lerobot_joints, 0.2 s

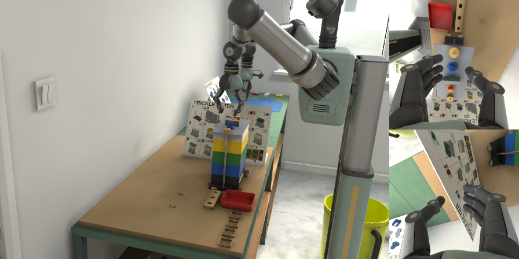R joints 144 63 -133 128 -82 21 74, 406 -336 329, 0 0 -100, 28 96 0, 37, tips 0 -28 145, 23 26 146, 0 26 146, -23 25 146. L joints 133 29 -110 128 -68 30 10, 395 100 360, 0 0 -100, 100 2 0, 44, tips 0 32 145, 23 -30 147, 0 -30 147, -23 -30 147. Torso joints 773. Base. Camera 105 1603 739, 26 -92 -29, -96 -29 4
{"right_j1.pos": 144.0, "right_j2.pos": 62.5, "right_j3.pos": -132.8, "right_j4.pos": 128.3, "right_j5.pos": -81.7, "right_j6.pos": 21.5, "right_j7.pos": 74.5, "right_grip.pos": 29, "right_thumb_x.pos": 0.0, "right_thumb_y.pos": -28.0, "right_thumb_z.pos": 144.7, "right_index_x.pos": 23.0, "right_index_y.pos": 26.3, "right_index_z.pos": 146.1, "right_middle_x.pos": 0.0, "right_middle_y.pos": 26.3, "right_middle_z.pos": 146.3, "right_ring_x.pos": -23.0, "right_ring_y.pos": 25.4, "right_ring_z.pos": 146.4, "left_j1.pos": 132.7, "left_j2.pos": 28.7, "left_j3.pos": -110.1, "left_j4.pos": 128.0, "left_j5.pos": -67.7, "left_j6.pos": 30.0, "left_j7.pos": 9.6, "left_grip.pos": 35, "left_thumb_x.pos": 0.0, "left_thumb_y.pos": 31.8, "left_thumb_z.pos": 145.3, "left_index_x.pos": 23.0, "left_index_y.pos": -30.0, "left_index_z.pos": 146.7, "left_middle_x.pos": 0.0, "left_middle_y.pos": -29.8, "left_middle_z.pos": 147.0, "left_ring_x.pos": -23.0, "left_ring_y.pos": -30.1, "left_ring_z.pos": 146.6, "t1.pos": 773.4, "forward.pos": 0.0, "left.pos": 0.0, "turn_left.pos": 0.0}

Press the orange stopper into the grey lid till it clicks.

{"right_j1.pos": 143.9, "right_j2.pos": 62.4, "right_j3.pos": -132.8, "right_j4.pos": 128.4, "right_j5.pos": -81.6, "right_j6.pos": 21.4, "right_j7.pos": 74.6, "right_grip.pos": 29, "right_thumb_x.pos": 0.0, "right_thumb_y.pos": -27.9, "right_thumb_z.pos": 144.7, "right_index_x.pos": 23.0, "right_index_y.pos": 26.2, "right_index_z.pos": 146.2, "right_middle_x.pos": 0.0, "right_middle_y.pos": 27.1, "right_middle_z.pos": 146.3, "right_ring_x.pos": -23.0, "right_ring_y.pos": 25.3, "right_ring_z.pos": 145.9, "left_j1.pos": 135.0, "left_j2.pos": 36.9, "left_j3.pos": -113.4, "left_j4.pos": 131.0, "left_j5.pos": -70.7, "left_j6.pos": 30.0, "left_j7.pos": 2.8, "left_grip.pos": 35, "left_thumb_x.pos": 0.0, "left_thumb_y.pos": 32.5, "left_thumb_z.pos": 145.2, "left_index_x.pos": 23.0, "left_index_y.pos": -30.3, "left_index_z.pos": 146.7, "left_middle_x.pos": 0.0, "left_middle_y.pos": -30.1, "left_middle_z.pos": 146.9, "left_ring_x.pos": -23.0, "left_ring_y.pos": -30.4, "left_ring_z.pos": 146.5, "t1.pos": 773.9, "forward.pos": 0.0, "left.pos": -0.1, "turn_left.pos": 0.0}
